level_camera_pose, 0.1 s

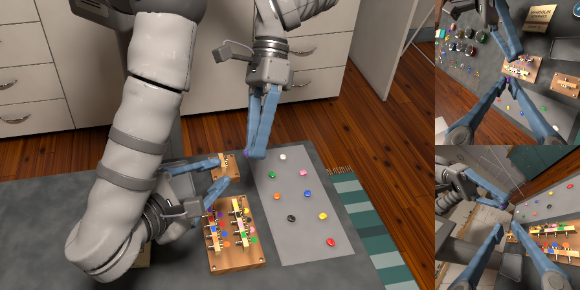R -10 555 510, 60 27 75, 47 65 -60, 19. L 60 532 544, -16 76 -63, -26 59 77, 6. Camera 694, -1 69 73, 100 1 0
R497639378560527575547565440019 L515633386484576437474559577006

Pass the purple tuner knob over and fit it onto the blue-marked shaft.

R483636368556543571540561432019 L510633384494577436430543558000
